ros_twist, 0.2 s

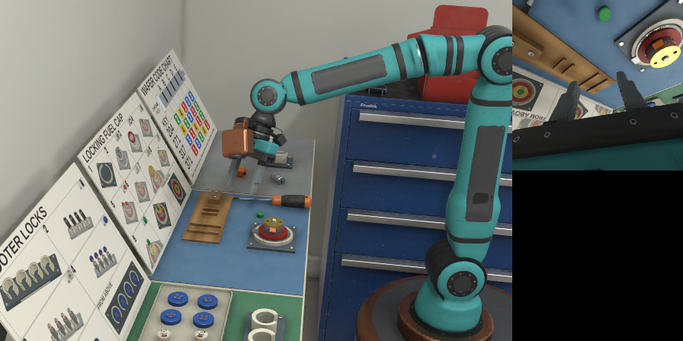R 654 -18 898, 30 29 -91, -71 70 -1, 55. Camera 905 1481 1627, -17 -90 -41, -99 16 5

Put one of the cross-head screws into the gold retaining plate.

twist: {linear: {x: 0.114, y: -0.166, z: -0.028}, angular: {x: -0.65, y: 0.54, z: 0.53}}
gripper: {position: 0.018}
